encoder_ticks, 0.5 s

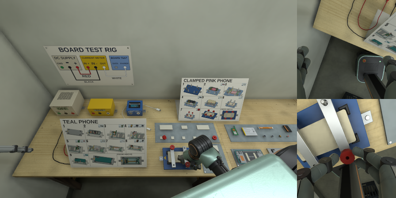R joints -28 16 116 14 -87 136, 262 -297 56, 0 0 -100, -63 -78 0, 25, tips 0 -22 145, 12 18 146, -12 23 147. L joints 11 49 113 52 -105 108, 466 408 309, 18 0 -98, 0 -100 0, 126, tips 0 75 145, 12 -74 147, -12 -74 147. Torso joints 879. Base. Head -20 49. Camera 125 -26 833, 62 -22 -76, -34 -94 0
1726,2234,3365,2211,1062,3593,25,0,-22,145,12,18,146,-12,23,147,2169,2608,3334,2637,850,3275,126,0,75,145,12,-74,147,-12,-74,147,879,0,0,2048,1822,2606

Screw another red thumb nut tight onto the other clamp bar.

1718,2259,3404,2229,1039,3597,26,0,-22,145,12,18,145,-12,23,146,2169,2607,3334,2636,850,3275,126,0,75,145,12,-74,147,-12,-74,147,879,0,0,2048,1823,2607
